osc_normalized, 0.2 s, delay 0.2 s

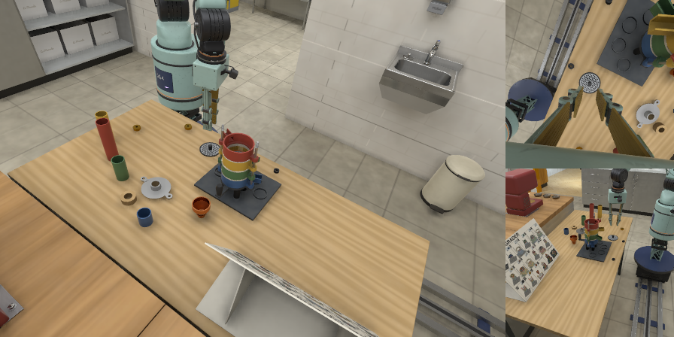R 438 563 143, 0 -2 -100, 95 31 0, 36. Base. Camera 1126 1113 774, -64 -32 -70, -54 83 11

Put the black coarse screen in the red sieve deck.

[0.003, 0.002, -0.013, 0.000, 0.000, 0.000, 0.59, 0.000, 0.000, 0.000]
